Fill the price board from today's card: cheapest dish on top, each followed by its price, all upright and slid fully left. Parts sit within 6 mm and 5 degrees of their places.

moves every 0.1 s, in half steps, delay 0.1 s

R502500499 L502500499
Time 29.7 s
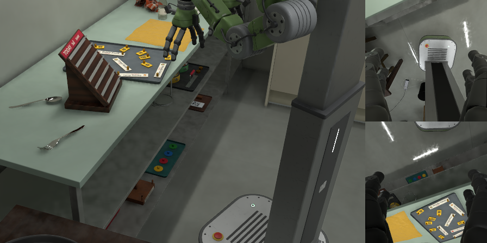C533 R549663661500600500434500425126t518426647i518574647m482574647r482426647e615628631 L510663611500600500566500575126t518574647i518426647m482426647r482574647e554628554

hold
R502498499
L502498499
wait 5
R502500499 L500500500
R503502501500506500500t500506500i500494500m500494500r500506500 L492500506
R506504501501514502500t500512500i500489500m500489500r500511500 L482498512500498500500
R509506503501528502500t500511500i500489500m500489500r500511500 L461500517500492500500
R515508504500540500500t500509499i500490499m500490499r500510499 L438502516501486502500
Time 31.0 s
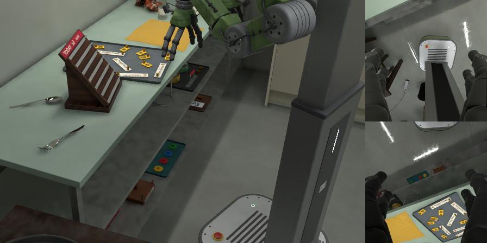C533 R550663661500600500430500428118t518433647i518567647m482567647r482433647e615629630 L508663613500600500566500575126t518574647i518426647m482426647r482574647e552628556

R519506506500552500500t500506500i500489500m500489500r500511500 L417504499501478502500
R522504507500560500500t500505500i500489500m500489500r500511500 L406504479501472502500
R524502507499564498500t500505500i500488500m500488500r500512500 L404504459501468502500
R526500506499564498500t500507500i500489500m500489500r500511500 L408504444501468502500
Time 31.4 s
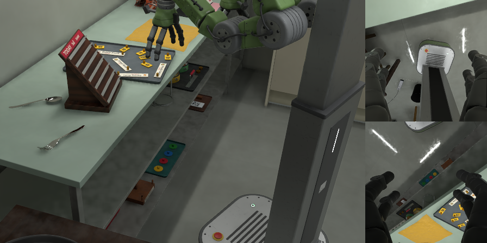C533 R553665663499600500409499459094t518443647i518553647m482553647r482447647e617631629 L491664613500600500553500585126t518574647i518426647m482426647r482574647e543628564

R526498506499564498500t500508500i500489500m500489500r500511500 L418504433499468503500
R526500506501564497500t500508500i500488500m500488500r500512500 L426504424499466503500
R524502507502564499500t500509500i500488500m500488500r500512500 L434504417499466503500
R524502507502564499500t500509500i500488500m500488500r500512500 L439504411498468501500
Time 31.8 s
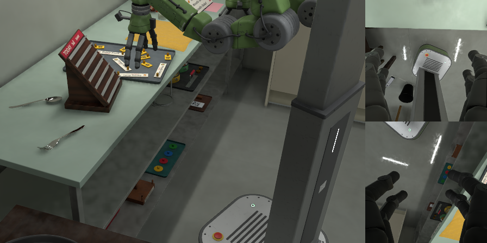C533 R559665664501600500400501507071t518452647i518540647m482540647r482460647e620630628 L472665599500600500531500595126t518574647i518426647m482426647r482574647e535629564

R526502509500564500500t500509500i500488500m500488500r500512500 L447506408498470501500
R526502509500566500500t500511500i500494500m500494500r500506500 L455504402499468503500e484498480
R524504507500566500500t500512500i500494500m500494500r500506500 L464504398499468503500e489494476
R524504507502564499500t500512500 L472504395498468501500e490496475
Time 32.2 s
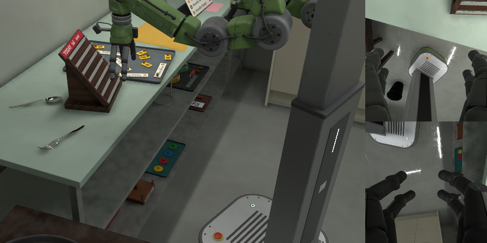C533 R564666666501600499416501554046t518464647i518526647m482526647r482474647e623631626 L459667580500600500507500600126t518574647i518426647m482426647r482574647e530629561

R522504507503554501500t500504499i500491498m500491498r500509498 L481506394498470501500e490500475
R519504506500544500500t500513496i500478492m500478492r500522492 L488504394498470501500
R515502504500532500500t500502499i500498499m500498499r500502499 L497504396498470501500
R508500502500520500500t500501501i500508502m500508502r500492502 L503504394498468501500
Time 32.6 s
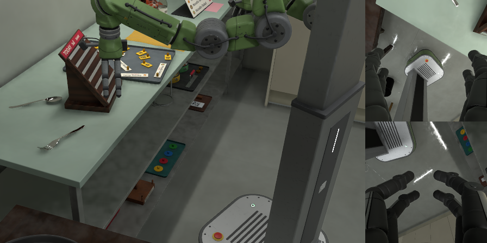C533 R568667668500600500445500584022t518477645i518515644m482515644r482485644e625632624 L454668556500600500483500599126t518574647i518426647m482426647r482574647e528628555

Rt500497502i500512504m500512504r500488504 L511504393498468501500
R503500501500502500500 L518504395498470501500
L525504395499470498500e507496476
L531504396499470498500e509494474
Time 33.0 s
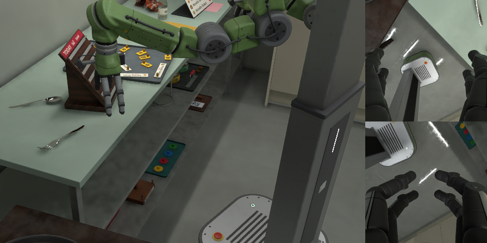C533 R569667668500600500453501588028t518477646i518522646m482522646r482478646e625632624 L456669533500600501461499592126t518574647i518426647m482426647r482574647e528629549

L537504402498470501500e513500477
L542504406498470501500e511504478
L542502416497472499500e511502480
L539502432497478499500
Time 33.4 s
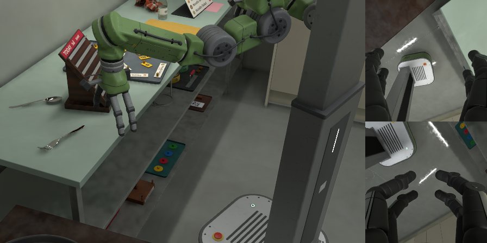C533 R569667668500600500453501588029t518477646i518522647m482522647r482478647e625632624 L464671509499600501438499579126t518574647i518426647m482426647r482574647e531629542

L529502454499486498500
L518502473499492498500
L509500489
L504498499498498501500
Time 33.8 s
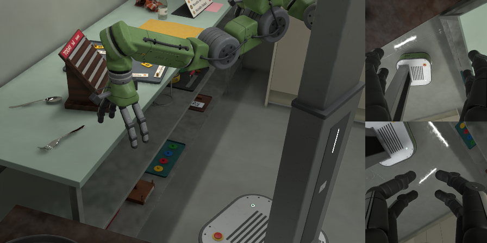C533 R569667668500600500453500588029t518477646i518522647m482522647r482478647e625632624 L470671500500600500431500572126t518574647i518426647m482426647r482574647e532629540

hold
L501498502500500500500
hold
hold
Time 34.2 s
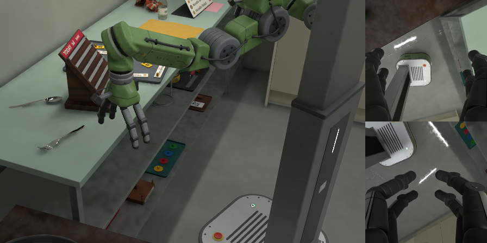C533 R569667668500600500453501588029t518477646i518522647m482522647r482478647e625632624 L470671500500600500430500572126t518574647i518426647m482426647r482574647e532629541

hold
hold
R503498501 L503498501
hold
hold
R503500501 L503498501
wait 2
B501499502
B504495509
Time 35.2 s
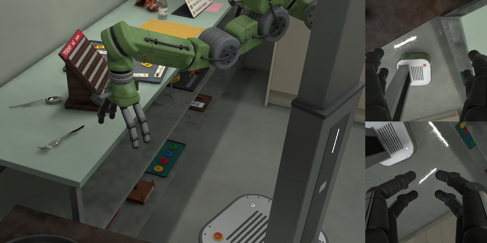C533 R569667668500600500453500588029t518477646i518522647m482522647r482478647e625632624 L470671500500600500430500572126t518574647i518426647m482426647r482574647e532629541

B509490520
B514484531
B518479540
B522475548
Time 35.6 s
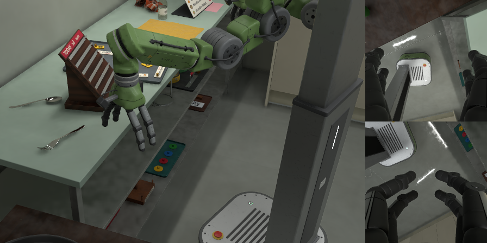C533 R564666671500600500448500585029t518477646i518522647m482522647r482478647e623632630 L475671497500600500427500568126t518574647i518426647m482426647r482574647e534629542

B526471556
B529468563
B532465570
B535464574
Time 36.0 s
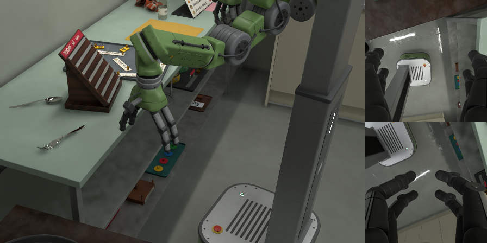C533 R549667681500600500435500576029t518477646i518522647m482522647r482478647e613632650 L489671494500600500416500555126t518574647i518426647m482426647r482574647e541629548

B536462577
B537461578
B537461579
B537462578
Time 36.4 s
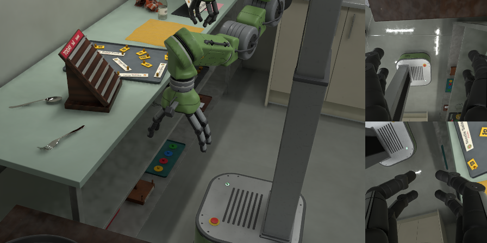C533 R525667688500600500419500558029t518477646i518522647m482522647r482478647e594632673 L510671493500600500406500534126t518574647i518426647m482426647r482574647e548629558

R500500500 B536462577
B534464573
B531467567
B527470560
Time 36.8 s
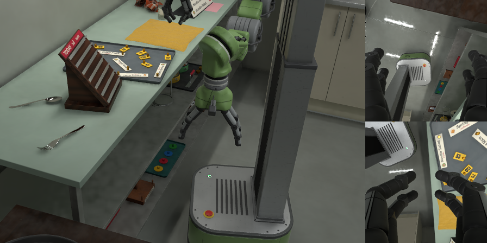C533 R499667691501600500407501538029t518477646i518522647m482522647r482478647e571632692 L530671498500600500401500511126t518574647i518426647m482426647r482574647e552629568

B524473553
B520477544
B516482535
B511487526
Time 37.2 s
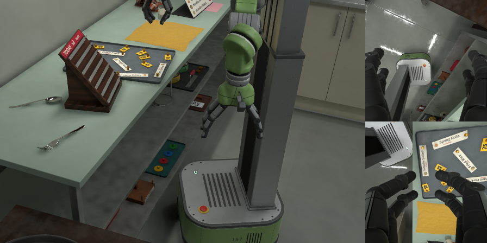C533 R481667689501600500402501522029t518477646i518522647m482522647r482478647e552632701 L543671503500600500400500494126t518574647i518426647m482426647r482574647e553629577

B507492516
hold
hold
B500500500
